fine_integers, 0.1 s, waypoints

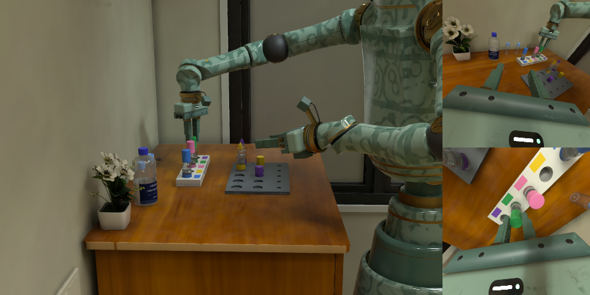R 608 -364 101, -1 0 -100, 71 71 -1, 23. L 439 73 191, 70 -69 -20, -70 -71 0, 52. Base. Camera 666 1384 520, -8 -96 -25, -100 9 -2
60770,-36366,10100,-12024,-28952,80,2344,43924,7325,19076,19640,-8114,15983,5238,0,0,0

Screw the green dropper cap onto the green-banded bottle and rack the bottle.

60770,-36366,9900,-12154,-28896,57,1368,43909,7227,19079,19699,-8110,16010,5238,-5,-6,1
